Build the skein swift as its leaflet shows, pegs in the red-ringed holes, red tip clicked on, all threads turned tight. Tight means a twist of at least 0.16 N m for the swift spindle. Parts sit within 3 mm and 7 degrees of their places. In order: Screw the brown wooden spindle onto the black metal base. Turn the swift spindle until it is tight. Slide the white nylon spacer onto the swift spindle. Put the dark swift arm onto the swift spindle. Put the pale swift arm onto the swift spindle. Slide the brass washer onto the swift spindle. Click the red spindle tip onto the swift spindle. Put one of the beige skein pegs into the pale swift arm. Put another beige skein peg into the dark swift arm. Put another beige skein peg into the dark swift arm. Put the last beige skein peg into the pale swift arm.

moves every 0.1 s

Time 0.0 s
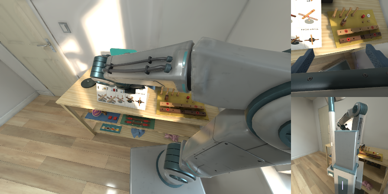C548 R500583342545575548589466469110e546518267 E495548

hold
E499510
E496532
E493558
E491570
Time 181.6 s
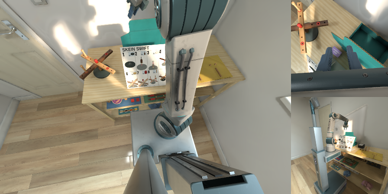C565 R488575413456583535563500578030e521519304 E493565

R569499515497514497500
R570505512497514497500
R570510508497514497500
R569514505497514497500
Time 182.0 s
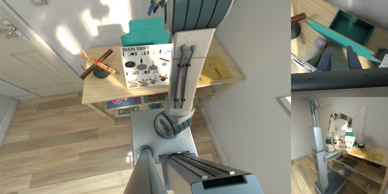C565 R513575417465585539575500566030e525519307 E493565

R569518503497514497500
R568521503497514497500
R567525503497513498500
R565528502497513498500
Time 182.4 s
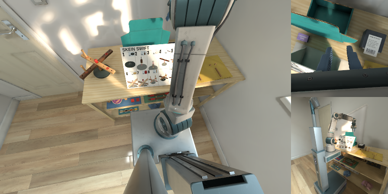C565 R544584418477588541587500549030e528521311 E493565

R563531502497512498500e506510523
R561533502497512498500e507512525
R560536502498512499500e510514527
R560539501498511499500
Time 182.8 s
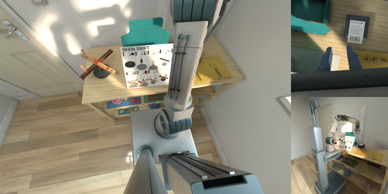C565 R569597419485590540594500533030e532525321 E493565

R558540500498511499500
R556542501498510499500
R554544501498510499500
R554545501499510499500
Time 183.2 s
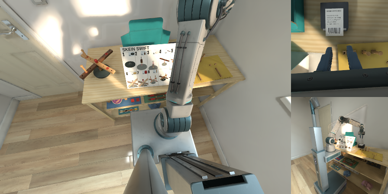C565 R591614418492592539598501520030e540533333 E493565

R550545501499509499500
R545544500499508499500
R539542500499507500500
R532540500499506500500
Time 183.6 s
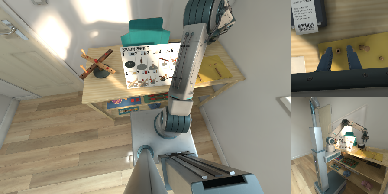C565 R610632418496592538600500508030e549543343 E493565

R524536500499505499500
R515531501
R507521501
R503510500
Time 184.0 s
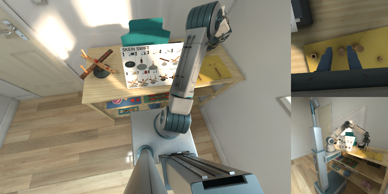C565 R617644418499593537600500504030e555550348 E493565

hold
hold
hold
R500511500
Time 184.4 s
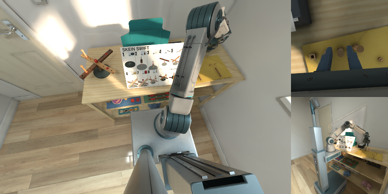C565 R617645418499593537600500504030e555551348 E493565

R500523500
R500531500
R501529500
R500523500
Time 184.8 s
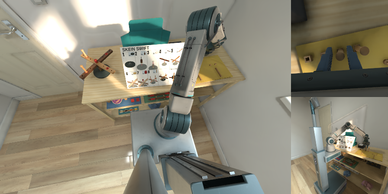C565 R617655418499593537600500504030e557555350 E493565

R500517500e502509506
R500510500e500506504
Re500503502
hold
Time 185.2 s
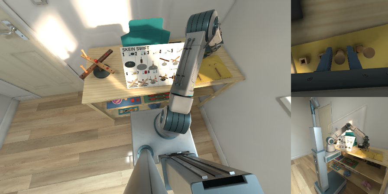C565 R617660418499593537600500504030e558557352 E493565

R500499500500500500470
hold
hold
hold
R500499500
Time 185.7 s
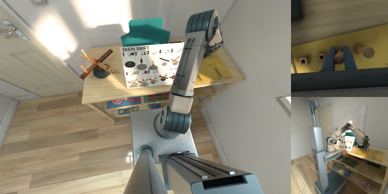C565 R617660418499593537600500504016e558557352 E493565

R500491500
R500481500
R500473500
R499472500
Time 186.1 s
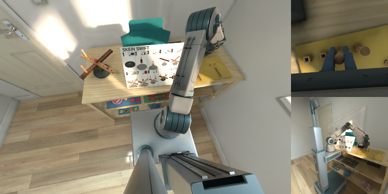C565 R617654418499593537600500504016e556554350 E493565

R500476499
R500481499
R500490500
hold
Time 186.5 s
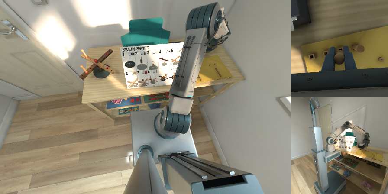C565 R617646418499593537600500504016e555551348 E493565

hold
hold
hold
R496483500
R489466499500499500500
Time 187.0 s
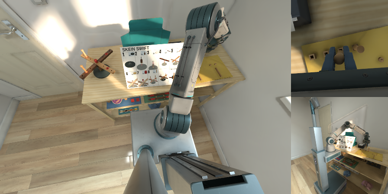C565 R617645418499593537600500504016e554550348 E493565

R475450499500496500500
R463447499500493501500
R453447501500492500500
R447451500500491500500
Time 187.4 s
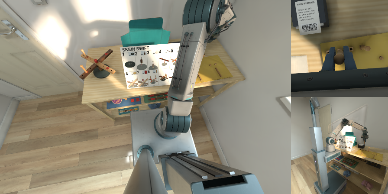C565 R604624418496593538599500512016e545539339 E493565

R442456500500490500500
R440460499499489501500
R436466497499488501500e473481474
R433471494500488500500
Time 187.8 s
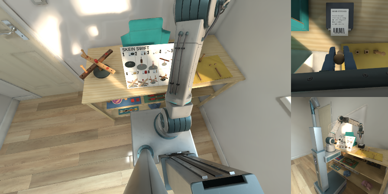C565 R580608418490593536597500526016e534530329 E493565

R431477492500487500500
R431481490500486500500
R430486489499486501500
R429488488499486501500
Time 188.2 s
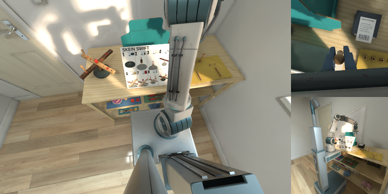C565 R552600415484593534590500543016e526523317 E493565

R429490487500486500500
R429493486500485500500
R428496485500485500500
R429497485500485501500
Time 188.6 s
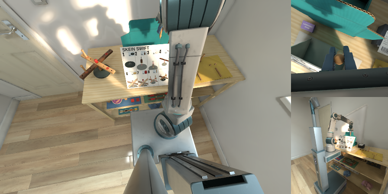C565 R523597410478593530580499560016e522520308 E493565

R429498484500485501500
R429500484499486500500
R428502485499486500500
R428503487500486500500
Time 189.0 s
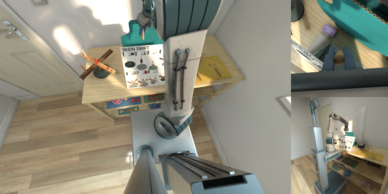C565 R495597404472593524566500575016e518520304 E493565

R428504489500486501500
R429506491500486500500e474509507
R429510494500486500500e470513511
R429514498500487500500
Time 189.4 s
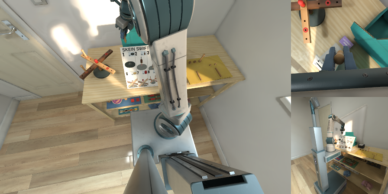C565 R466599401468593519550500586016e508523307 E493565

R431519504500489501500
R434524511500491501500
R441532519501493501500
R448538526501495501500
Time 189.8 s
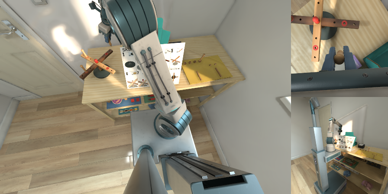C565 R440608405466593514538500592016e494534317 E493565

R458541529501497501500
R466539527500498500500
R475534520
R482530515501499501500
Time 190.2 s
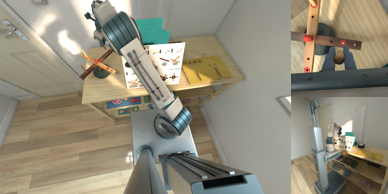C565 R425624414466593512535501594016e484551330 E493565

R489527511501499501500
R493524507
R497516503
hold
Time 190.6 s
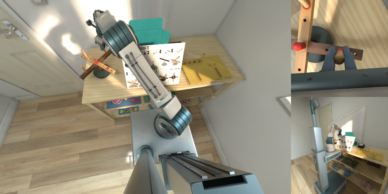C565 R421634417465593512534500594016e481557334 E493565

hold
hold
hold
R500503501
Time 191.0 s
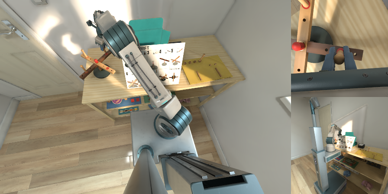C565 R422634417465593513534500594016e481557334 E493565

R500506501
R500508501
R501508500
R501509500
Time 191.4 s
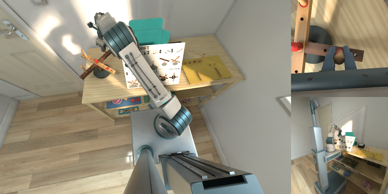C565 R422637418465593513534500594016e481558334 E493565

R500510500
hold
hold
hold
hold
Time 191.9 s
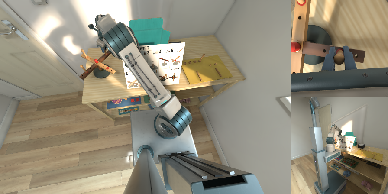C565 R421639418465593513534500594016e481559335 E493565

hold
R500500500500500500526
hold
hold
R501500500
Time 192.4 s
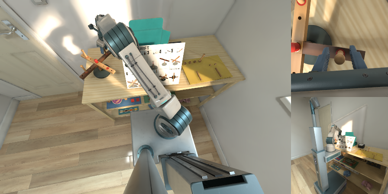C565 R421639418465593513534500594042e481559335 E493565

R501491500
R501476500
R502457499
R506442497500501500500
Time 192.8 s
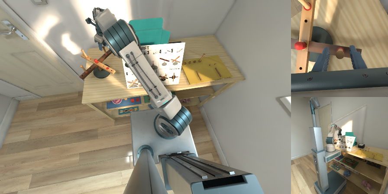C565 R422628418465593513534500594042e482556333 E493565

R516436492500502500488
R529439485500503500500
R542448478500503500500
R551458474500504500500
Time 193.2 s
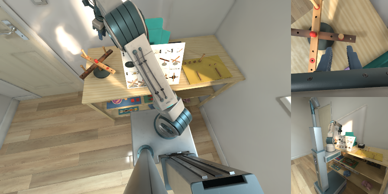C565 R434605411465593515538500593030e490542324 E493565

R558468473499505499500
R562475474499506499500
R566482480499507499500
R569488486499508499500e532476473
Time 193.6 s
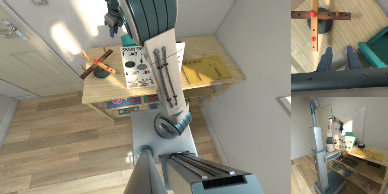C565 R459595402467593517546500589030e504526310 E493565

R572494493499509498500
R573499498499509498500
R573502503499510498500
R574504507499510499500
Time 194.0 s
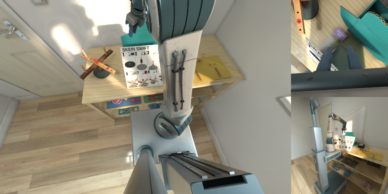C565 R487594401471594520557500582030e515520303 E493565

R572506510498511499500
R572508512498511498500
R570510514499511498500
R570511515499511498500
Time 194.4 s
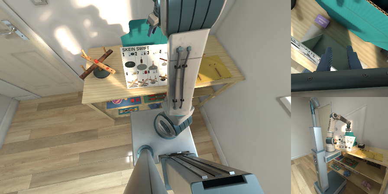C565 R516598405476594523569500573030e521520306 E493565

R570511516499511499500
R570513517499511498500
R569514517499511498500
R569514515499511499500
